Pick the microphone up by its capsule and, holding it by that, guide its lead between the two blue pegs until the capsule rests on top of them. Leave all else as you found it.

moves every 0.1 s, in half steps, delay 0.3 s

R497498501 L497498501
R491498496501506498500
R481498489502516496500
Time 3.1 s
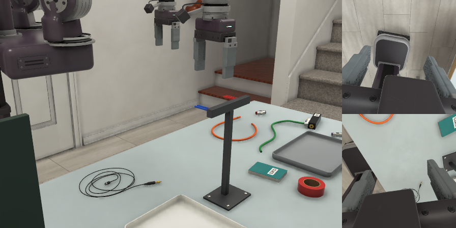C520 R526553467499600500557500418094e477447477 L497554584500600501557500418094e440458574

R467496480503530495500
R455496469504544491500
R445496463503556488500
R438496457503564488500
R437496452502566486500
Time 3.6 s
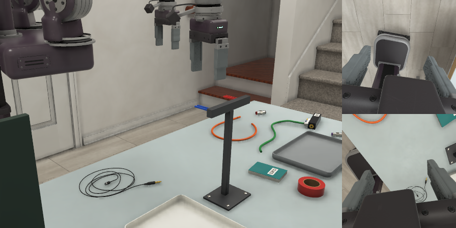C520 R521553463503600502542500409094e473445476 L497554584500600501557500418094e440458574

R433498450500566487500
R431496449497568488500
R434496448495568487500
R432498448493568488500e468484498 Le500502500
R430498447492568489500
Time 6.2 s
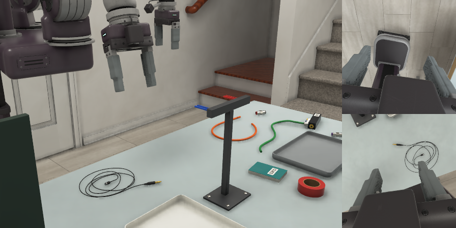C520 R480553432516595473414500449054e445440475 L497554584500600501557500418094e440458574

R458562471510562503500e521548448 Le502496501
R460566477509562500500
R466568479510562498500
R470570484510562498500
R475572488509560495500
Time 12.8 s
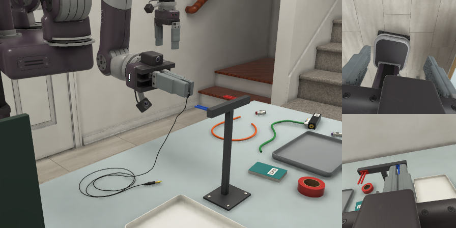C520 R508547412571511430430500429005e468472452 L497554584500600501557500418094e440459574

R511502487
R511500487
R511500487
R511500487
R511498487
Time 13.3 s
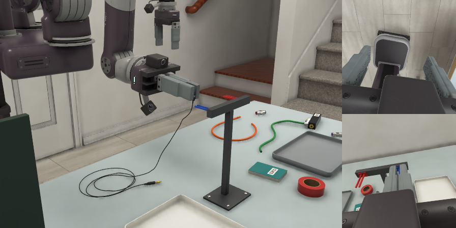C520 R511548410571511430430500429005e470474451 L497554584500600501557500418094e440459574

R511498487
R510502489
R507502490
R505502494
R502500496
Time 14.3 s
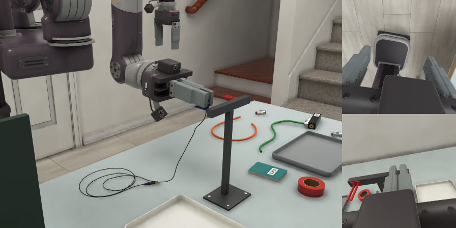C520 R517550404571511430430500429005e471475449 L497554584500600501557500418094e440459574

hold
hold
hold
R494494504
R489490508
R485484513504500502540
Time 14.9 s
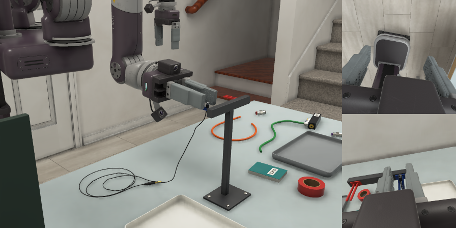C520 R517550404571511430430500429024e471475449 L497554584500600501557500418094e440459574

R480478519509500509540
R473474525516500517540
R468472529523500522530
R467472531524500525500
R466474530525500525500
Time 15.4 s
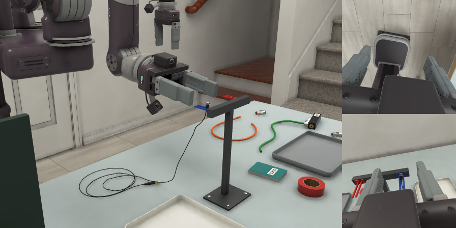C520 R514547407570516430430500429064e469469452 L497554584500600501557500418094e440459574

R470478526523500522500
R480484519516500517500
R488492512509500509500
R494496504e496492503
Re504498497
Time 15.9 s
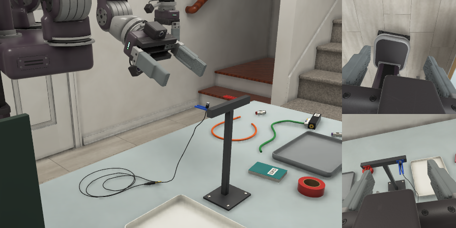C520 R506541415564545437430500429094e456448464 L497554584500600501557500418094e440459574

hold
hold
hold
hold
hold
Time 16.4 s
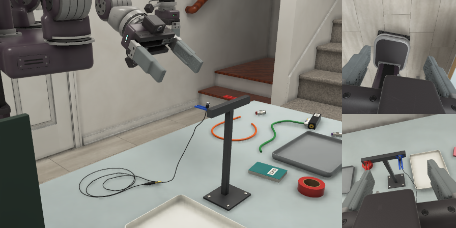C520 R505540416562550439430500429094e454445466 L497554584500600501557500418094e440459574

R497498501
hold
hold
hold
hold
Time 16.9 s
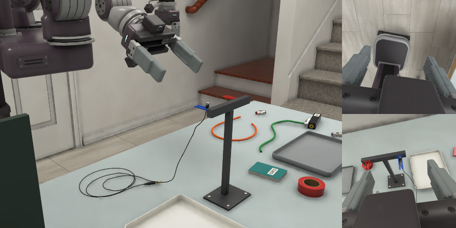C520 R505540416562550439430500429094e454445466 L497554584500600501557500418094e440458574

hold
hold
hold
hold
hold
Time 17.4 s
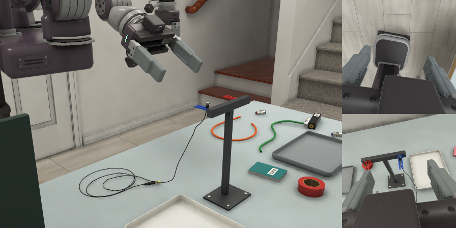C520 R505540416562550439430500429094e454445466 L497554584500600501557500418094e440458574

done
